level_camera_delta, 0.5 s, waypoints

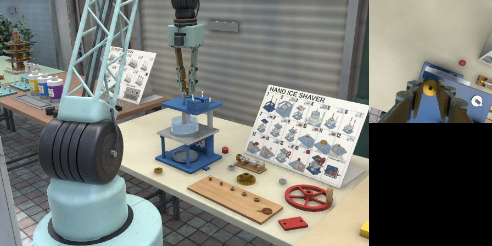R 1 404 1528, 0 100 0, 85 0 -52, 28. Base. Camera 686, -1 35 94, 100 3 0

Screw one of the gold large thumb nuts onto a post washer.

R500508500500500500472 B500500500
